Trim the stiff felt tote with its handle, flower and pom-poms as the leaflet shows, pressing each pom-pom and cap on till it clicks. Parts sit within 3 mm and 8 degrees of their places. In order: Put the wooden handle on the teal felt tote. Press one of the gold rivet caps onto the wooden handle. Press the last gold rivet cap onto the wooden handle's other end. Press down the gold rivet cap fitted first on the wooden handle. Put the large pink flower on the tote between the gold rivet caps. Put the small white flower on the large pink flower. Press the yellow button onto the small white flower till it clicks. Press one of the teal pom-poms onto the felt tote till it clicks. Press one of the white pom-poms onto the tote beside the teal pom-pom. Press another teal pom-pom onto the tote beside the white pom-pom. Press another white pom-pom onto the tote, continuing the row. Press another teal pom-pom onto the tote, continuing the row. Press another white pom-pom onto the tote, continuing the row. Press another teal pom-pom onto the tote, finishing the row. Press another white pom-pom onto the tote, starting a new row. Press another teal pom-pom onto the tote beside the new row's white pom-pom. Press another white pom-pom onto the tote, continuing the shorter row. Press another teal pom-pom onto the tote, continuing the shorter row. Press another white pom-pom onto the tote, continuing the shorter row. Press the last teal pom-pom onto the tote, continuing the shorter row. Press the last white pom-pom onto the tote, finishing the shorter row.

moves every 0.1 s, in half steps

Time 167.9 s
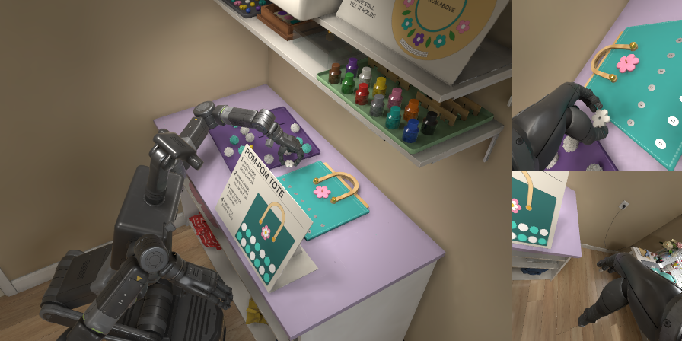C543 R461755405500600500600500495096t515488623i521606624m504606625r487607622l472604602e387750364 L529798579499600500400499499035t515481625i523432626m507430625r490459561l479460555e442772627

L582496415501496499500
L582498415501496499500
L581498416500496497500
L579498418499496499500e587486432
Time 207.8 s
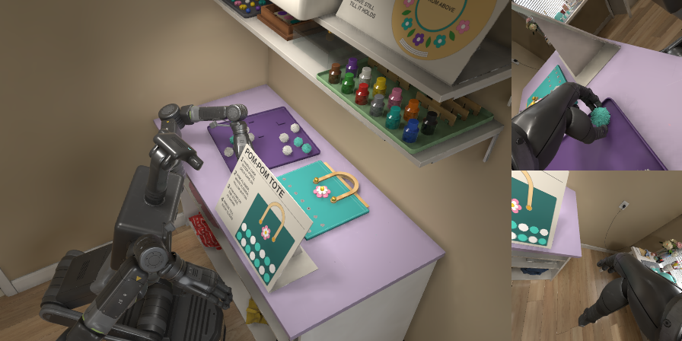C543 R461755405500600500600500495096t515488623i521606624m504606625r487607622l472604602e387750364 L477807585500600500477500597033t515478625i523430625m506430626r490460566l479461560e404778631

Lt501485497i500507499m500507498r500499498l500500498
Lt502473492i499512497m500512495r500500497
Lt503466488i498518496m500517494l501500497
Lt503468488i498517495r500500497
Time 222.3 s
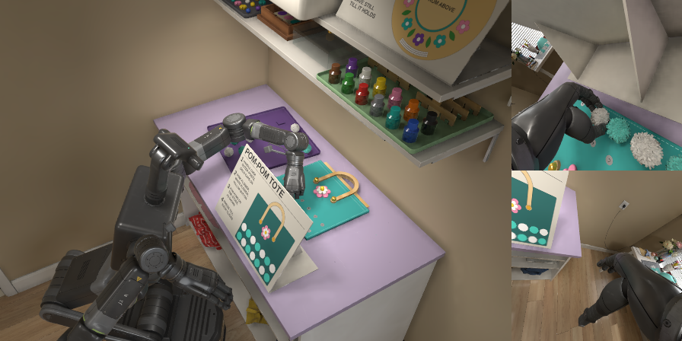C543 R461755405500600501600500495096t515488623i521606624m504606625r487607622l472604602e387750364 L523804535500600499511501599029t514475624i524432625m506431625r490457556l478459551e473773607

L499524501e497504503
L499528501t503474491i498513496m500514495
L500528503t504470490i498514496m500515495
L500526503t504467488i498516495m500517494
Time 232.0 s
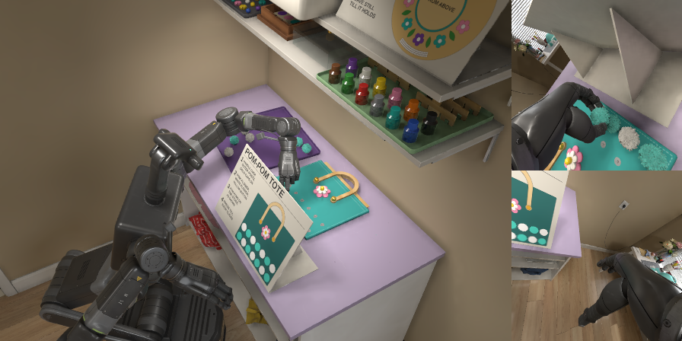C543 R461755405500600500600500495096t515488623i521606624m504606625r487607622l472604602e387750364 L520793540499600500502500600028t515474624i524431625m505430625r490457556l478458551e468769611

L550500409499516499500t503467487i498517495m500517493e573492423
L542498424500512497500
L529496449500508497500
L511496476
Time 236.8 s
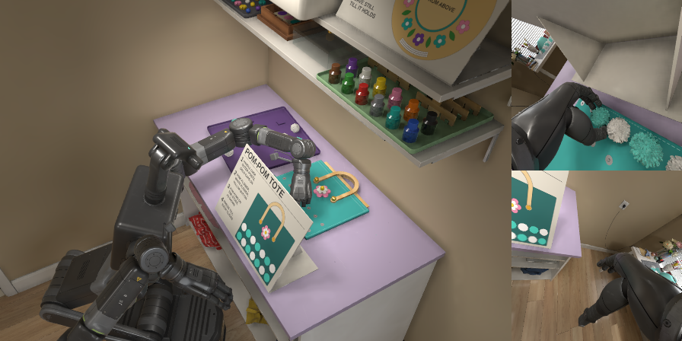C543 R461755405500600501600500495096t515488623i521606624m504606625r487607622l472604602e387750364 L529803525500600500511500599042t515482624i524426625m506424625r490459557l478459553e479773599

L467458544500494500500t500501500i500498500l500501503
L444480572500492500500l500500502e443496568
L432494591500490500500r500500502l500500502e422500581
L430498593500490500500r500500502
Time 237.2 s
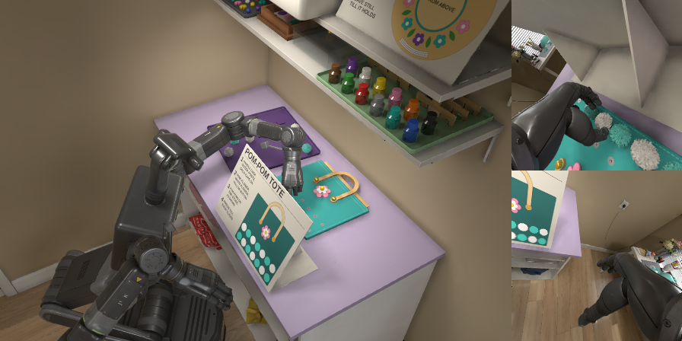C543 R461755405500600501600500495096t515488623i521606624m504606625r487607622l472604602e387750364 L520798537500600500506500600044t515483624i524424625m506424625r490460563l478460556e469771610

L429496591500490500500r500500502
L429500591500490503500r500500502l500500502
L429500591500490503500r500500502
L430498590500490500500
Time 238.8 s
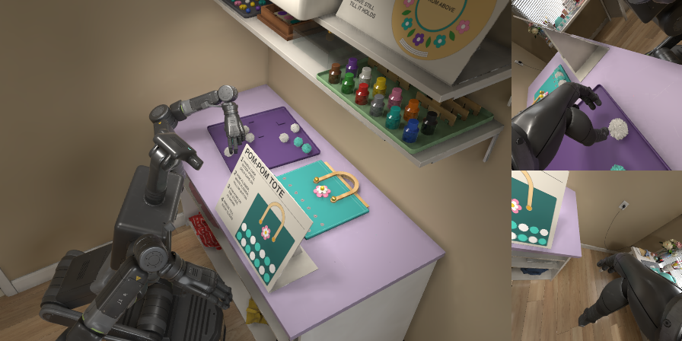C543 R461755405500600500600500495096t515488623i521606624m504606625r487607622l472604602e387750364 L466798608500600500478501598044t515483624i524424625m506424625r490460566l479461559e394777629

L476498533501496501500e479508495
hold
L500498500
hold
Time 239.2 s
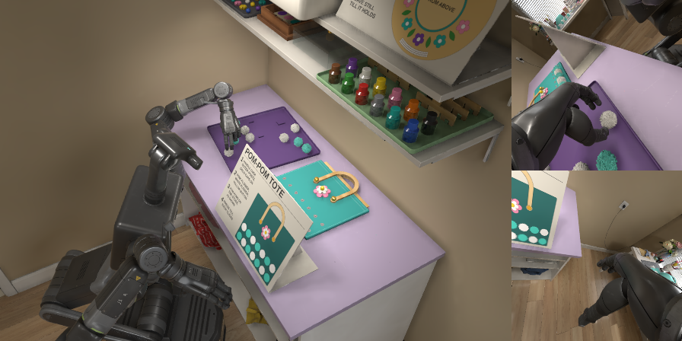C543 R461755405500600500600500495096t515488623i521606624m504606625r487607622l472604602e387750364 L463798612500600500477500597044t515483624i524424625m506424625r490460566l479461559e391778629

hold
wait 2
L503500497
hold
hold
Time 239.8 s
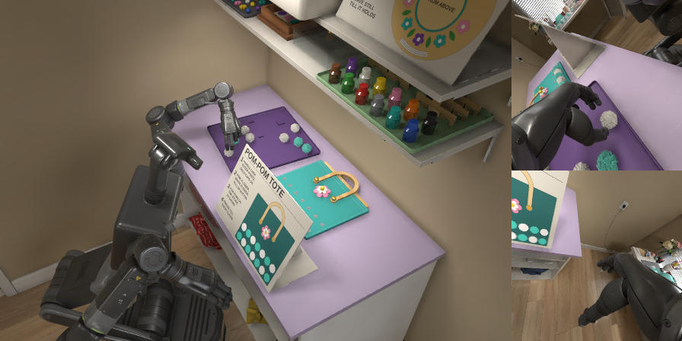C543 R461755405500600500600500495096t515488623i521606624m504606625r487607622l472604602e387750364 L463798612500600500477500597044t515483624i524424625m506424625r490460566l479461559e391778629

hold
L499516499
L499534499
L499544499t500495499i499502500m500503499r500500499
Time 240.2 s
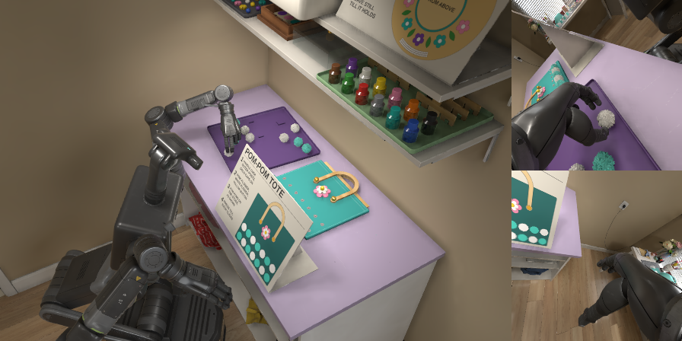C543 R461755405500600500600500495096t515488623i521606624m504606625r487607622l472604602e387750364 L463802612500600500477500597044t515483624i524424625m506424625r490460566l479461559e390778628

L499540499t500498500i500501500m500501500r499500500
L499526499t500494500i499502500m500503500r500500499
Lt500501500i500500501m500499500r500500501
L501500499t500501500r501500500
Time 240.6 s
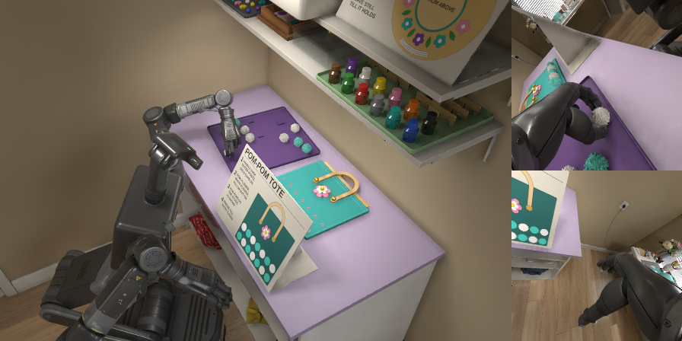C543 R461755405500600500600500495096t515488623i521606624m504606625r487607622l472604602e387750364 L462807612500600500477500597039t515479624i523425626m506426625r490460566l479461560e388778628

Lt500499500i500502500m500503500
Lt500492500i500507499m500509500
Lt500491500m500510500r499500500
Lt500497500i500505500m500505500
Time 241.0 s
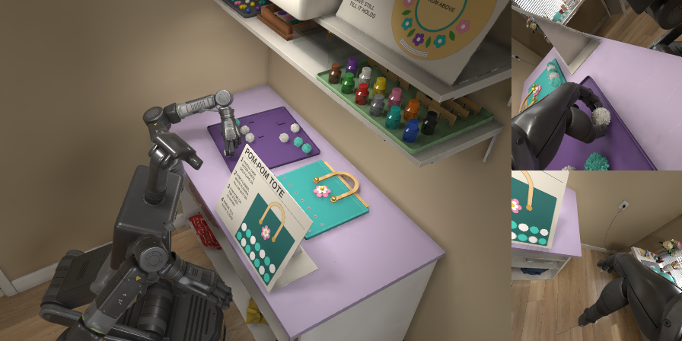C543 R461755405500600500600500495096t515488623i521606624m504606625r487607622l472604602e387750364 L463807611500600500477500597031t515477625i524431625m506431626r490460566l479461560e388778628

L500500500t500499500i500499500m500501499
Lt501486497i499505499m500507497r500500498l500500499
Lt502473492i499511497m499513495r500500497l500500497
Lt503465486i498516495m499517493
Lt503467487m499517493r500500497l501500497
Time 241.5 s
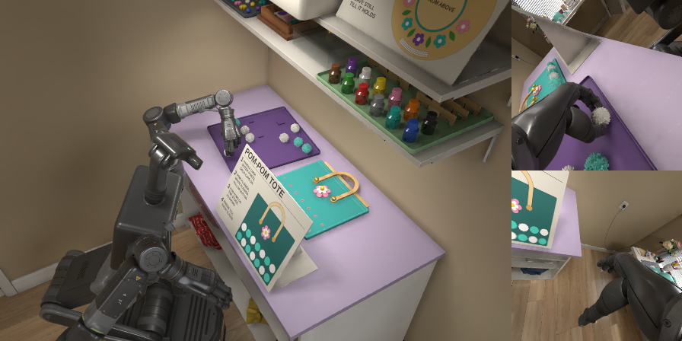C543 R461755405500600500600500495096t515488623i521606624m504606625r487607622l472604602e387750364 L463807612500600500477500597028t515474624i524432625m506431625r490460564l479460557e388778628

Lt503470489i498515496m500517494r500500497
Lt502475492i499513497m500515495l501499498
Lt502472490i498514496m500516494r500500497l500499498
Lt503468488i498516495m499518493l500500498
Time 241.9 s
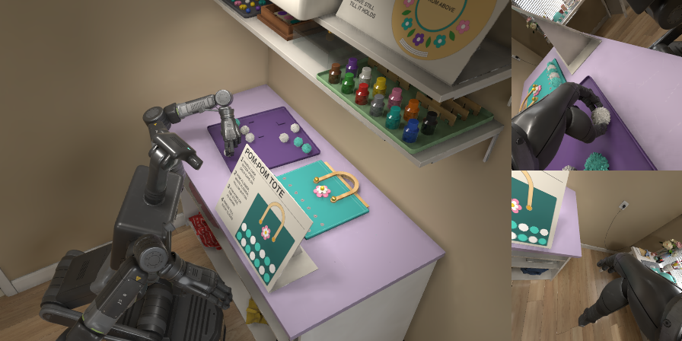C543 R461755405500600500600500495096t515488623i521606624m504606625r487607622l472604602e387750364 L463807612500600500477500597028t515474624i524432625m506431625r490460560l479460554e388778628

Lr500499497l500500498
L501484499t503469488m499517493l500499498
L501458499t503470489i498515496r500499498l500499498
L509434486t502473490i498513496m500515494r500499498
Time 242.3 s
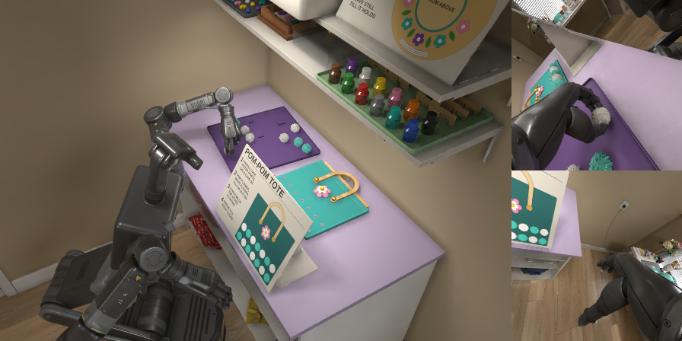C543 R461755405500600500600500495096t515488623i521606624m504606625r487607622l472604602e387750364 L463802612500600500477500597027t515474624i524432625m505432625r490459557l478459552e389778628

L523430466500504500500t501479494i498510498m500512496l500499499
L543444440500510500500t501478493i498511497r500499499
L559470419500512500500t501479494i499510497m500512496r500498499
L570490407500514500500
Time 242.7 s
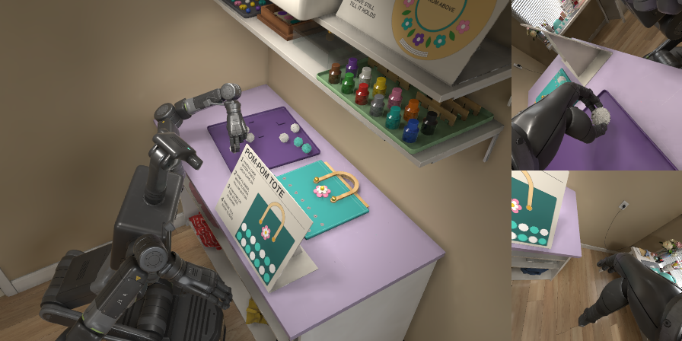C543 R461755405500600500600500495096t515488623i521606624m504606625r487607622l472604602e387750364 L472793599500600500482500598028t515475624i524432625m506432625r490457556l478458551e400776631

L571500403500514500500t502477493i499512497m500513495
L573500402500516500500i498511497
L572498400499514499500t502472490i498513496m500515494
L570498402499514499500t503469489i498515496m500516494
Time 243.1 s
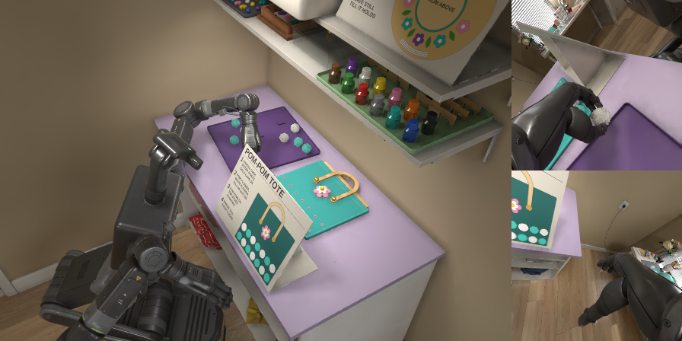C543 R461755405500600500600500495096t515488623i521606624m504606625r487607622l472604602e387750364 L486793580500600500492500600028t515475624i524432625m506432625r490457556l478458551e420775632

L570498402499514499500t503466487i498516495m500518493
L571498403500512500500e615490472
L571500403500512500500t502473491i498512497m499514495r499500500e612486463
L571498403499510499500e604484457
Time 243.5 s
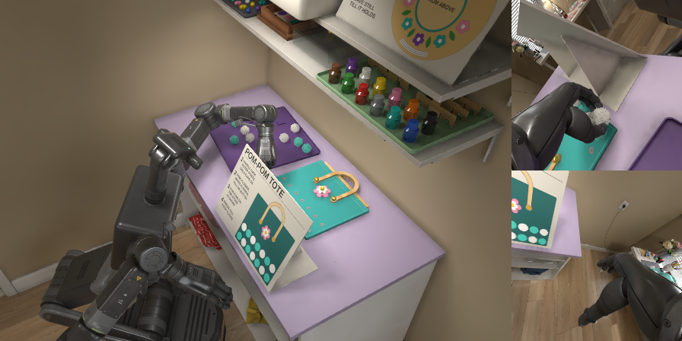C543 R461755405500600500600500495096t515488623i521606624m504606625r487607622l472604602e387750364 L500793561499600501502499600028t515475624i524432625m506432625r490457556l478458551e443773626

L569498403499510499500t503471490i498513496m499515494
L570498402499508499500t503470489i498515496m500516494
L569500403499508499500t503471490i498514496
L569498406499506499500m500515494
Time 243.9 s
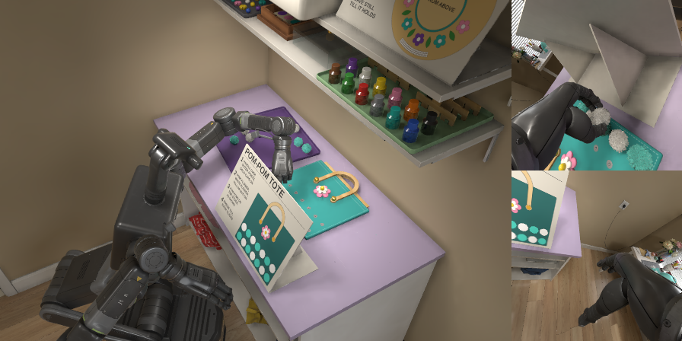C543 R461755405500600500600500495096t515488623i521606624m504606625r487607622l472604602e387750364 L514793542499600500507500600027t515475624i524432625m506432625r490457556l478458551e463771615

L569498406500506497500t503472490i498513496
L569498403e579484415
L570498402500504497500t503473491m500514495e574482409
L564496410e563484411
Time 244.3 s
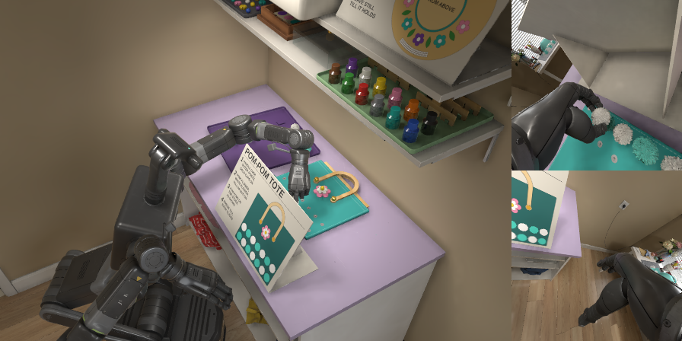C543 R461755405500600500600500495096t515488623i521606624m504606625r487607622l472604602e387750364 L528793523500600500510500599028t515475624i524432625m506432626r490457556l478458551e479769598

L553498428499502499500t503472490e549492423
L536498451
L517498477
hold
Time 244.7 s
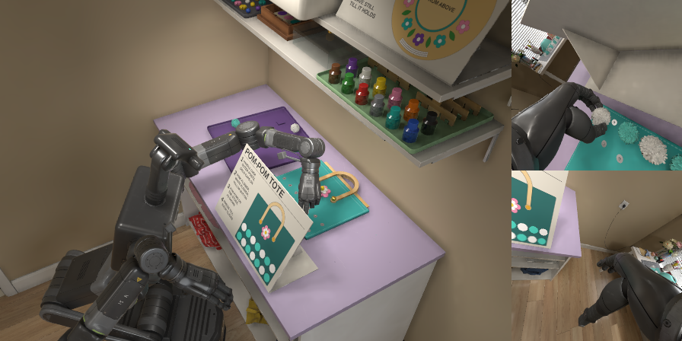C543 R461755404500600501600500495096t515488623i521606624m504606625r487607622l472604602e387750364 L535793514500600500511500599028t515475624i524432625m507432626r490457556l478458551e486768587

Lt502480494i498509497m499511496
Lt502481494
hold
Lt502479494
L498498504t502476493i498511497m500512495
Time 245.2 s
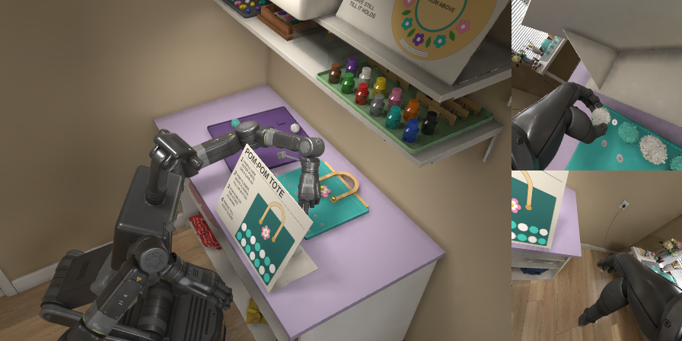C543 R461755405500600501600500495096t515488623i521606624m504606625r487607622l472604602e387750364 L535793514500600500511500599028t515475624i523432625m506432626r490457556l478458551e486768587

L497498506m500513495
Li499512497
hold
hold
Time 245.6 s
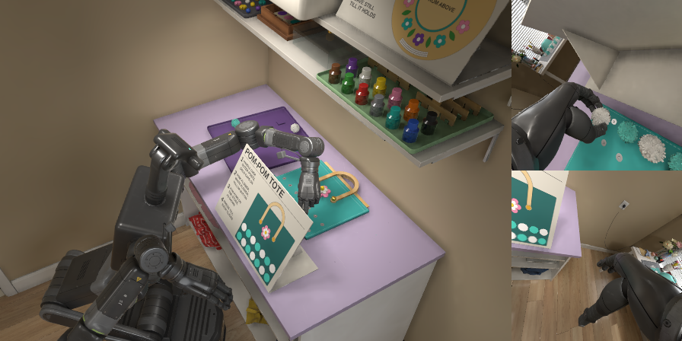C543 R461755405500600501600500495096t515488623i521606624m504606625r487607622l472604602e387750364 L535793515500600500511500599028t515475624i524432625m506432625r490457556l478458551e486768587

L497520503
L497542503
L498552504
L500544503
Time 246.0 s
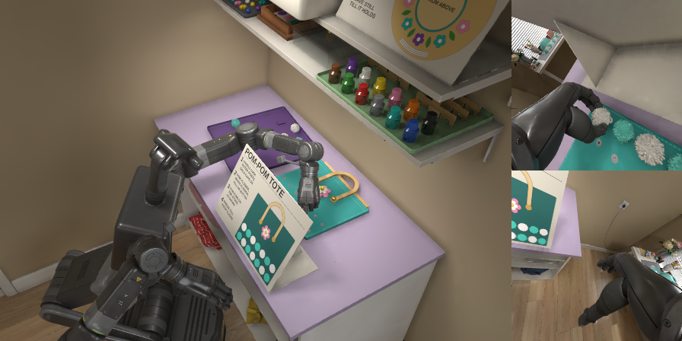C543 R461755405500600501600500495096t515488623i521606624m504606625r487607622l472604602e387750364 L534800515500600500511500599028t515475624i524432625m506432625r490457556l478458551e486772589

L499534501
L499528501
L497524503
L497530503t502472490i498513496m500514494e500508503
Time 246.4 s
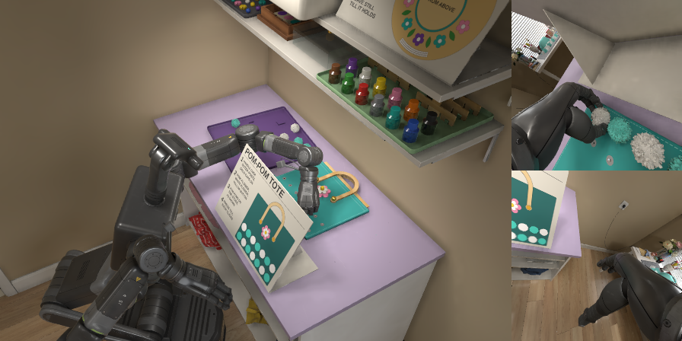C543 R461755405500600501600500495096t515488623i521606624m504606625r487607622l472604602e387750364 L534804515501600499511501599028t515475624i524432625m506432625r490457556l478458551e485774590

L500530503t503469488i498515495m500515494
Lt504465486i498516495m500517493
Lt503465487
hold
hold
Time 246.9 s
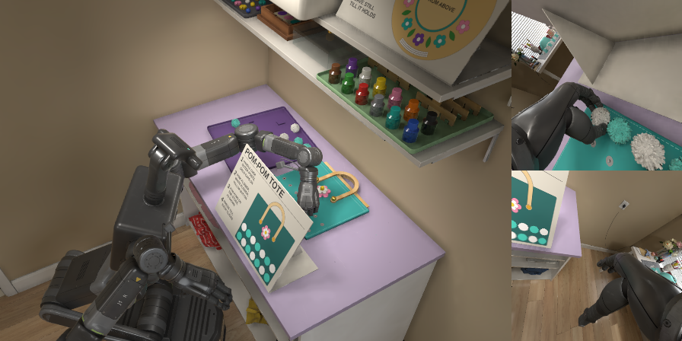C543 R461755404500600501600500495096t515488623i521606624m504606625r487607622l472604602e387750364 L534805514501600499510501599028t515475624i525433625m507432625r490457556l478458551e485774590

L498514504
L498500504
L498492504
L498484504
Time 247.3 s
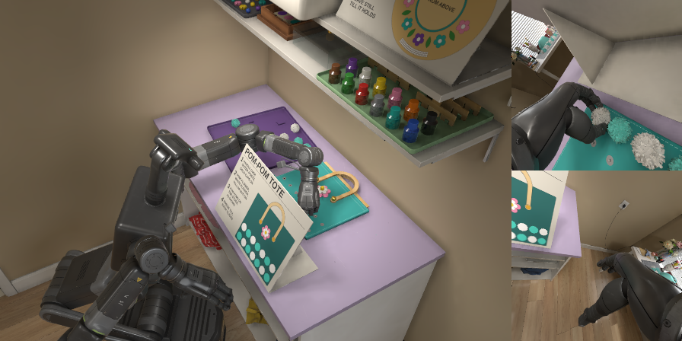C543 R461755404500600501600500495096t515488623i521606624m504606625r487607622l472604602e387750364 L535804515500600500511500599027t515474624i525432625m507432625r490457556l478458551e486774589

L497484503
Lt503468488
Lt503469488i497515495m499517493
Lt503470490i497514496m499516494
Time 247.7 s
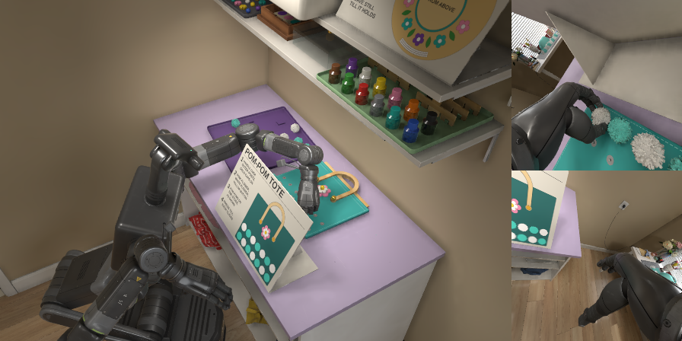C543 R461755405500600501600500495096t515488623i521606624m504606625r487607622l472604602e387750364 L534803515500600500511500599028t515475624i524432625m506432625r490457556l478458551e485773589

Lt503471490
L499500501t501485496i499507498m500508497
L499506501t500500499i501500500m501500500
L499508501t500501500i501499500m500499500
L499504501t500501500i500499500m500499500
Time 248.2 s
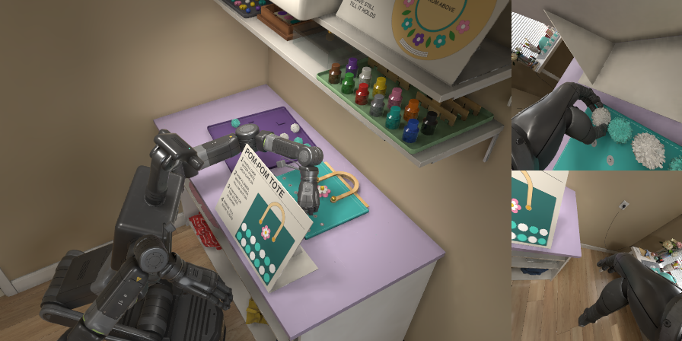C543 R461755405500600501600500495096t515488623i521606624m504606625r487607622l472604602e387750364 L534804515500600500511500599031t515477624i525431625m507430626r490457556l478458551e485773590

Lt500501500i500498500m500498500
Lt500502500i500497500m500497500
Lt500506500i499494500m500495500r500501504l501502502
Lt500504500i499496500l500501503
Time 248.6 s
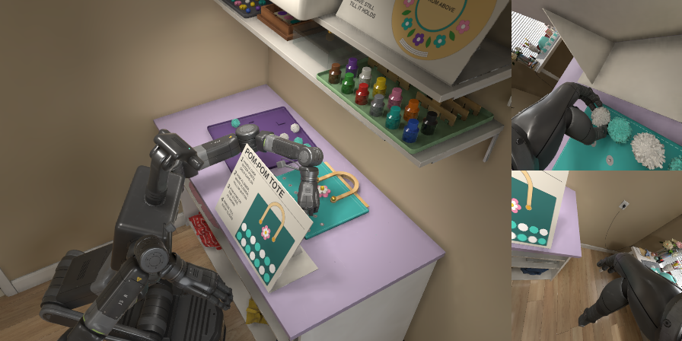C543 R461755405500600501600500495096t515488623i521606624m504606625r487607622l472604602e387750364 L534805515500600500511500599039t515480624i524426625m507426626r490458558l478459552e485774589

Lt500502500i499499500m500499500r500502507l501502505
L498484507t500502500i500498500m500498500l500501503
L501462516500496500500r500499503
L504454543500486500500i500498500r500500502l500500502
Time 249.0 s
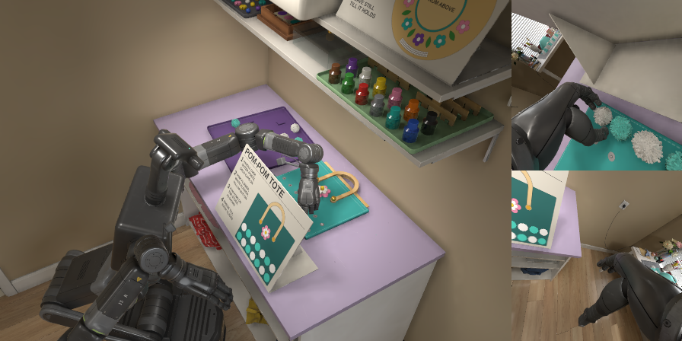C543 R461755405500600501600500495096t515488623i521606624m504606625r487607622l472604602e387750364 L535800516500600500509500600044t515483624i524424625m507424626r490459563l478460556e485772590

L507470577500472500500r500500502e468484551
L510490607500464500500e453492570
L512498621500460500500r500500501l501500502e445498574
L512498621500460500500r500501501e446504565
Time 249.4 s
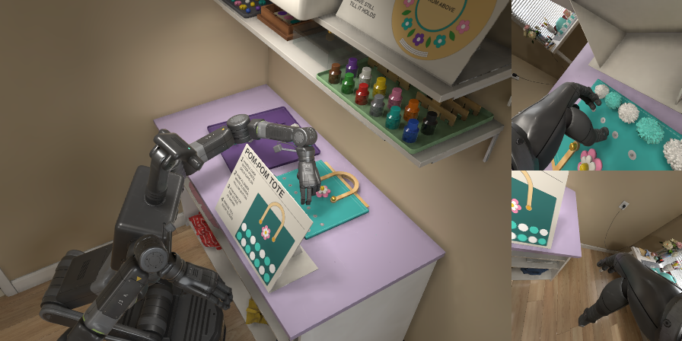C543 R461755405500600501600500495096t515488623i521606624m504606625r487607622l472604602e387750364 L537798537500600500485500599044t515483624i524424625m507424626r490459565l478460558e477771601

L514498620500458500500e446504560
L512498618500458500500l500501501e448502553
L511500617500460500500e448502547
L512496618500460500500
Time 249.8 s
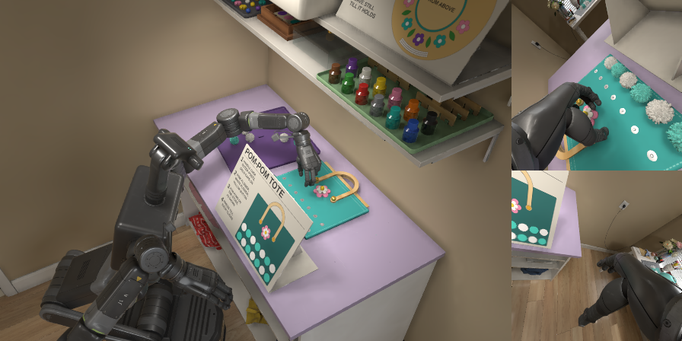C543 R461755405500600501600500495096t515488623i521606624m504606625r487607622l472604602e387750364 L540798560500600500458500591044t515483624i524424625m507424626r490460566l478461560e466771612

L514498617500460500500
L514498617503460500500
L514498617503460500500
L513498615501460499500
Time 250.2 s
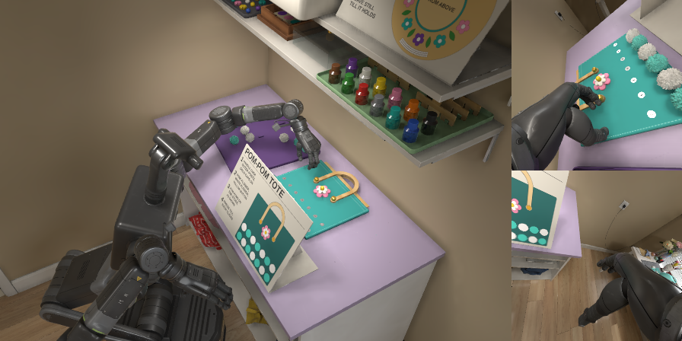C543 R461755405500600501600500495096t515488623i521606624m504606625r487607622l472604602e387750364 L543798583500600500435500576044t515483624i524424625m507424626r490460566l478461560e458772618

L513498615500460500500e468494518
L511498617500458500500
L513496615500460500500
L512498605501464499500
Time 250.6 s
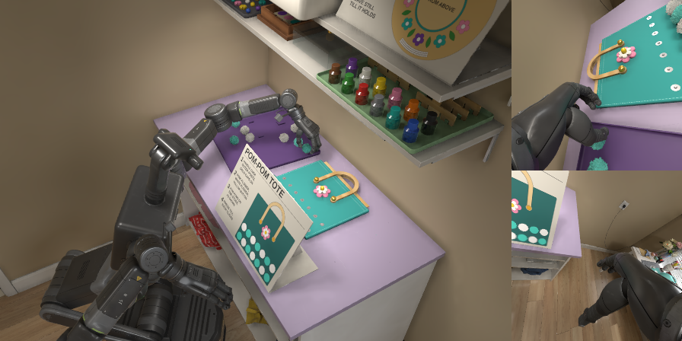C543 R461755405500600501600500495096t515488623i521606624m504606625r487607622l472604602e387750364 L546798605500600499417500556044t515483624i524424625m507424626r490460566l478461560e454771621

L510498591501468499500
L505496563501478499500
L500496530
hold
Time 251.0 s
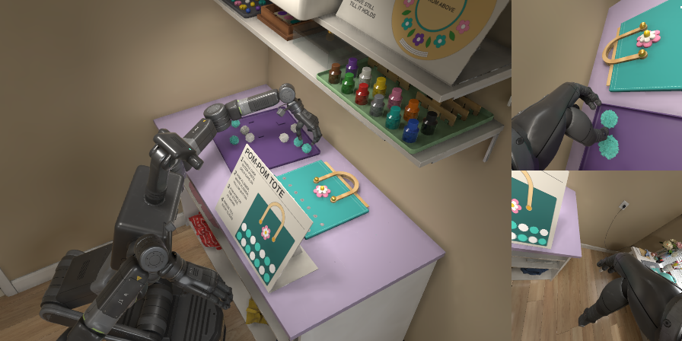C543 R461755405500600500600500495096t515488623i521606624m504606625r487607622l472604602e387750364 L547798616500600500411500545044t515483624i524424625m507424626r490460566l478461560e453771622

hold
hold
L499498499500498500500
L499500499
L499516499
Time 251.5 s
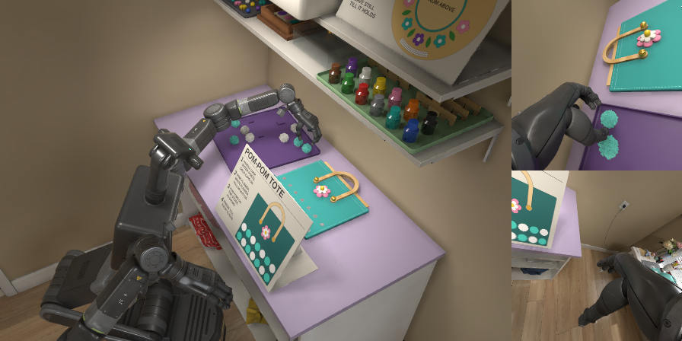C543 R461755405500600500600500495096t515488623i521606624m504606625r487607622l472604602e387750364 L547798616500600500410500544044t515483624i524424625m507424626r490460566l478461560e453771622

L497532497t500498500i500502500m500502499
L499542499t500495500m500503499l501500499
L499538499t500498500m500501500l501500500
L499524499t500495500i500502500m500502500
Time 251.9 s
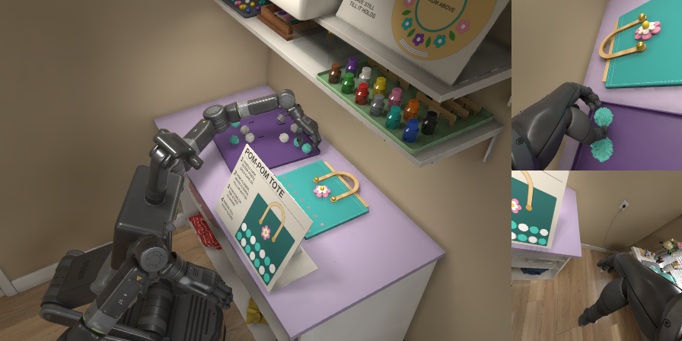C543 R461755405500600500600500495096t515488623i521606624m504606625r487607622l472604602e387750364 L547806616500600500410500544039t515480624i524425625m507426625r490460566l479461559e451774623

Lt500501500i499500500m500499500
Li500499500
Lt500499500i500502500m500502500
Lt500496500i500508500m500509500
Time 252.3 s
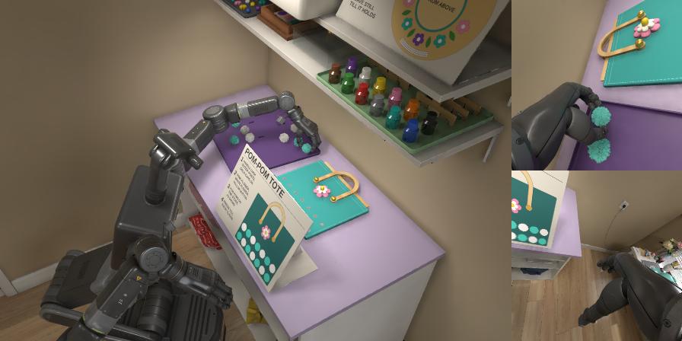C543 R461755405500600500600500495096t515488623i521606624m504606625r487607622l472604602e387750364 L547807616500600500410500544038t515479624i524427625m507427625r490460566l479461560e451774623

L499498499t500491500i500510500m500510500
Lt500492498i500503499m500503499r500500499l500499499
Lt502478494i499507498m499506497r500500497l500500498
Lt504466488i498513496m499512495l501500497
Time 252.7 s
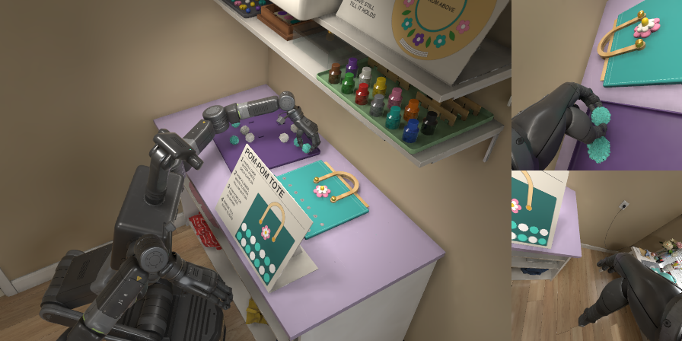C543 R461755405500600500600500495096t515488623i521606624m504606625r487607622l472604602e387750364 L547807616500600500410500544029t515475624i524430625m506430625r490460564l479461558e451774623

Lt503468488i498516495m499514494r500500497l501500497
Lt503468488i498518495m500517494r500500497
Li497519494r500500497l501500498
Lr500500497l500500498
